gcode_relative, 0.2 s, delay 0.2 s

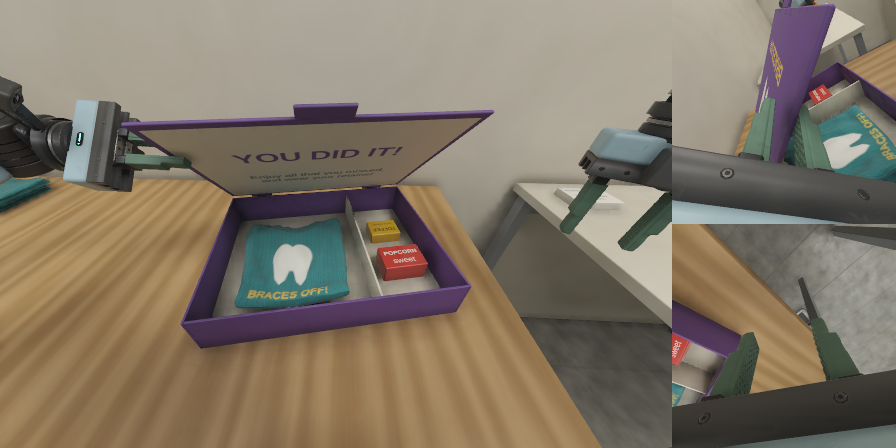R 494 -337 176, -7 4 -100, -51 -86 0, 51. L 548 243 252, 12 -99 -9, -71 -2 -70, 18. Base. Head 3 38. Camera 245 4 369, 79 4 -62, 5 -100 0

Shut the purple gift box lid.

T1 G91 G1 X-6.4 Y9.1 Z-0.1 A-0.4 B-1.9 C2.4 S45.0
T2 G91 G1 X-3.6 Y-0.3 Z-3.1 A0.6 B-0.8 C-0.3 S18.4
